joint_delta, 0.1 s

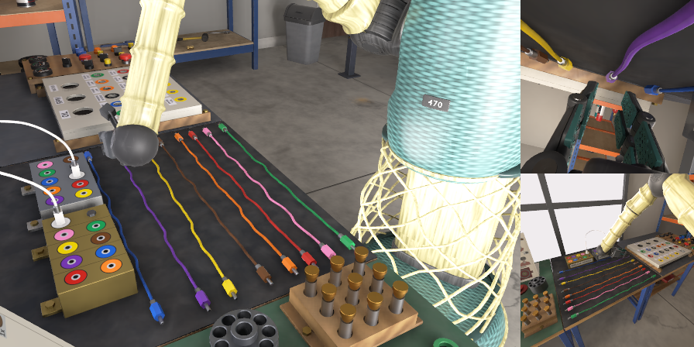R joints 128 24 7 100 -84 -91 -24, 668 -556 50, -34 -86 -38, 93 -37 0, 35. Torso joints 475. Base. Camera 1183 324 531, -66 -56 -51, -65 76 0

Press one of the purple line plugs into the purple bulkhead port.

R500500500500500501501500 B500500500
